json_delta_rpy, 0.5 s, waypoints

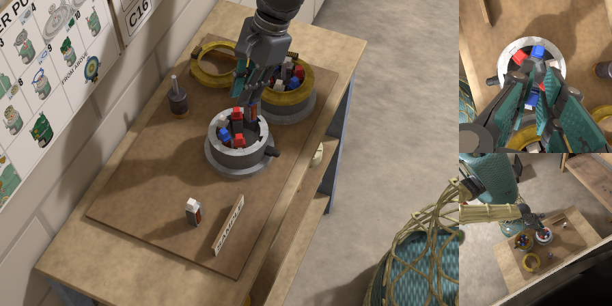R 620 -49 188, 27 25 -93, 68 -73 0, 13. Camera 489 718 1105, 13 -56 -82, -99 -15 -5

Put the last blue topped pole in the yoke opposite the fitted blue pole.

{"arm": {"position": {"x": -0.7, "y": 1.1, "z": -16.0}, "rotation": {"roll": -0.1, "pitch": 0.0, "yaw": 0.4}, "grip": 0.08}}
